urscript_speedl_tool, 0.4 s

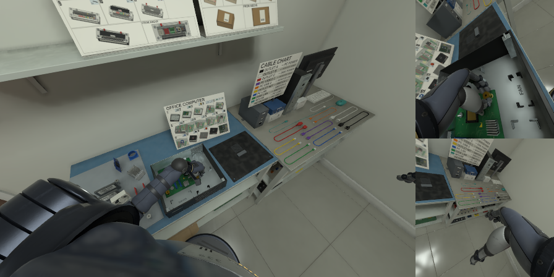R 513 354 107, 0 100 0, 37 0 93, 96, tips 15 -12 123, 21 106 124, 4 106 125, -13 107 122, -28 104 102. L -58 742 347, -9 99 -8, -70 -12 -71, 14, tips 14 -32 124, 24 -59 125, 6 -61 124, -10 -40 66, -22 -39 59. Base. Camera 788, 0 76 65, 100 0 0

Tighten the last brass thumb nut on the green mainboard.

speedl(in_tool([-0.001, -0.001, 0.000, 0.00, 0.00, 0.00]), a=5) # right
rq_move(0) # right
set_thumb([0.000, 0.000, 0.000]) # right
set_index([0.000, 0.000, 0.000]) # right
set_middle([0.000, 0.000, 0.000]) # right
set_ring([0.000, 0.000, 0.000]) # right
set_little([0.000, 0.000, 0.000]) # right
speedl(in_tool([0.002, 0.000, 0.001, 0.00, -0.28, 2.21]), a=5) # left
rq_move(255) # left
set_thumb([0.007, -0.056, -0.031]) # left
set_index([-0.004, 0.026, -0.011]) # left
set_middle([-0.002, 0.026, -0.013]) # left
set_ring([0.000, 0.002, -0.009]) # left
set_little([0.002, -0.003, -0.008]) # left
set_base([0.000, 0.000, 0.000])
